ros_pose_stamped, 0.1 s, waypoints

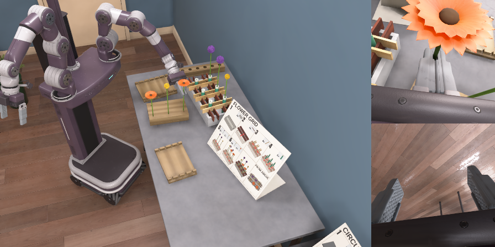R 103 -498 394, 5 -35 -94, 99 14 0, 94. L 541 210 192, 73 -47 -50, -53 -85 3, 5. Base. Camera 1264 -1018 1442, -35 60 -72, 87 50 0
right_pose: {position: {x: 0.1028, y: -0.4980, z: 0.3945}, orientation: {x: 0.646, y: 0.742, z: -0.119, w: 0.134}}
right_gripper: {position: 0.0940}
left_pose: {position: {x: 0.5409, y: 0.2096, z: 0.1919}, orientation: {x: 0.833, y: -0.233, z: 0.480, w: 0.149}}
left_gripper: {position: 0.0046}
base: {forward: 0.0000, left: 0.0000, turn_left: 0.000}

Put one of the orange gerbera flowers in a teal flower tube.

right_pose: {position: {x: 0.1030, y: -0.4982, z: 0.3946}, orientation: {x: 0.646, y: 0.742, z: -0.118, w: 0.134}}
left_pose: {position: {x: 0.5670, y: 0.2402, z: 0.2223}, orientation: {x: 0.847, y: -0.183, z: 0.486, w: 0.117}}
left_gripper: {position: 0.0060}
base: {forward: 0.0004, left: 0.0001, turn_left: -0.001}
